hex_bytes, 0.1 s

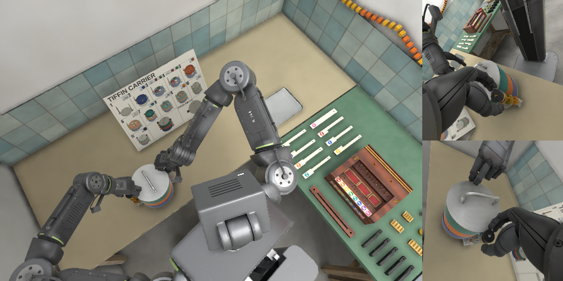R -167 1056 307, 13 99 -2, -97 13 19, 36, tips 12 15 104, 20 63 106, 5 63 105, -9 34 55, -18 33 50. L -307 1056 209, -13 99 -3, -97 -13 -19, 36, tips 13 -15 104, 20 -64 105, 6 -64 105, -8 -34 55, -18 -33 50. Base. Camera 2026, 0 93 37, 100 0 0

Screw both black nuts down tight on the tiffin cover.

8047F98038067C55F28DB8008008008008008008008008008008008008008008008008078047FC8386248AC800800800800800800800800800800800800800800800800800800
